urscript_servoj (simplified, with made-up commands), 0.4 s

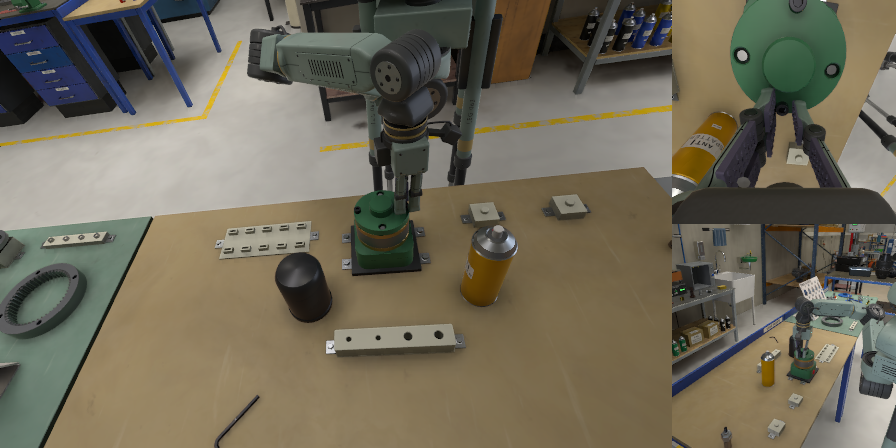R joints 68 115 -65 118 -56 98 -51, 587 2 143, 0 0 -100, -94 -34 0, 17. Torso joints 555. Base. Camera 1030 45 600, -61 -26 -75, -22 96 -15
servoj([1.1786, 2.0012, -1.1321, 2.0602, -0.9797, 1.7167, -0.8915])
rq_move(219)
set_torso([0.555])
set_base([0.000, 0.000, 0.0000])

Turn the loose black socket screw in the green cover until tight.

servoj([1.1334, 1.9170, -1.0922, 2.0607, -1.0282, 1.7966, -1.2271])
set_base([0.000, 0.000, 0.0002])
